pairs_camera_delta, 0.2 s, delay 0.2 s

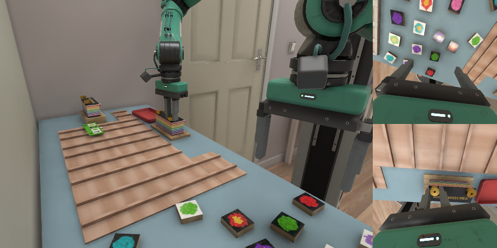R -50 -27 750, 0 94 35, -73 -23 64, 22. L 168 60 323, 0 94 34, -71 -24 66, 110. Base. Camera 304, 0 -94 -34

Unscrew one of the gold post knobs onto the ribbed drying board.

R: position x=-1 y=+0 z=+0 rotation rx=+0.0 ry=-1.1 rz=-0.8 grip=-22 | L: rotation rx=+0.0 ry=+0.0 rz=+0.1 | base forward=+0 left=+0 turn_left=+0.0
